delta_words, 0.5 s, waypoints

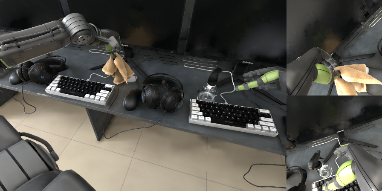R 331 321 406, -64 63 44, 65 14 75, 90, tips 15 -6 124, 21 99 125, 4 99 125, -13 100 122, -28 100 105. L -118 325 595, 4 95 31, -43 30 -85, 0, tips 20 -38 124, 22 -56 125, 5 -49 120, -12 -48 117, -25 -51 106. Camera 478, 0 69 73, 100 0 0

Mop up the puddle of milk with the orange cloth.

R right 0 open 1t500500500i500500499m500500500r500499500l500500500 L right 7 down 94 away 10 tipright 1t500494498i499508497m500501499r500500500l500500500
